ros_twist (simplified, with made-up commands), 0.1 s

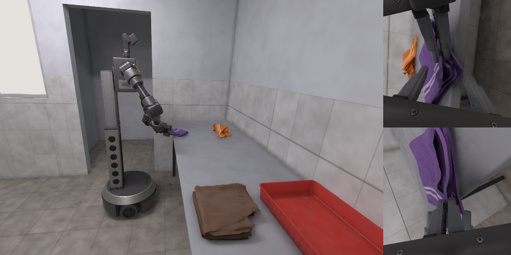R 445 -87 30, 59 66 -47, -31 -35 -88, 5. L 432 -45 22, 84 -36 -41, -37 16 -91, 64. Base. Camera 186 -1798 638, 25 92 -30, 97 -24 4

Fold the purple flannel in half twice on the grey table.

right_twist: {linear: {x: 0.000, y: 0.000, z: 0.000}, angular: {x: 0.00, y: 0.00, z: 0.00}}
right_gripper: {position: 0.000}
left_twist: {linear: {x: 0.003, y: -0.004, z: 0.000}, angular: {x: 0.00, y: 0.00, z: 0.00}}
left_gripper: {position: 0.064}
cmd_vel: {linear: {x: 0.000, y: 0.000}, angular: {z: 0.00}}
